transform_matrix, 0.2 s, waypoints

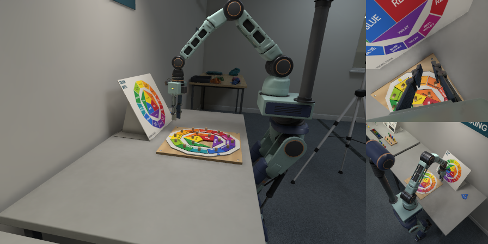R 531 98 88, 1 0 -100, -32 -95 0, 32. Base. Camera 259 1293 427, 18 -94 -29, -98 -20 4
matrix: 0.948 -0.318 0.005 0.531 -0.318 -0.948 -0.005 0.098 0.006 0.003 -1.000 0.088; gripper: 0.032
base: 0.000 0.000 0.000

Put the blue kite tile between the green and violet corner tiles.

matrix: 0.989 -0.148 0.006 0.543 -0.148 -0.989 -0.004 0.035 0.006 0.003 -1.000 0.088
